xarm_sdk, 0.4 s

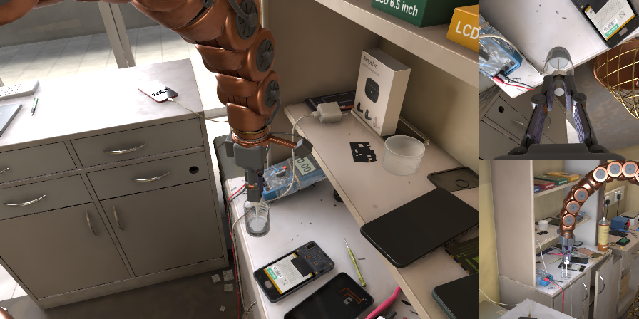R 601 -87 809, 0 0 -100, -95 -30 0, 15. Camera 198 -353 1266, 64 47 -61, 54 -84 -8
arm.set_servo_cartesian([601.4, -86.8, 808.8, 179.9, 0.0, -72.7])
arm.set_gripper_position(134)

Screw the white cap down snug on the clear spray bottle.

arm.set_servo_cartesian([600.4, -86.6, 804.6, 180.2, -0.1, -124.5])
arm.set_gripper_position(77)
